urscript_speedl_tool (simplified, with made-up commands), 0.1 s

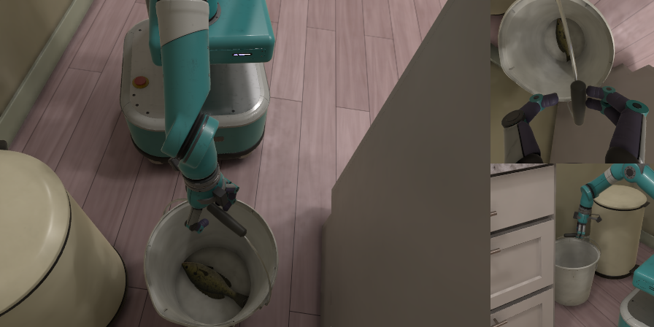R -16 635 263, 15 98 -11, 65 -1 76, 34, tips 0 -25 108, 10 23 109, -10 24 109. Camera 1027, 6 86 51, 100 -7 0

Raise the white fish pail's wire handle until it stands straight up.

speedl(in_tool([-0.006, -0.067, -0.016, -0.06, -0.18, 0.18]), a=5)
rq_move(174)
set_thumb([0.000, 0.000, 0.000])
set_index([0.000, 0.000, 0.000])
set_middle([0.000, 0.000, 0.000])
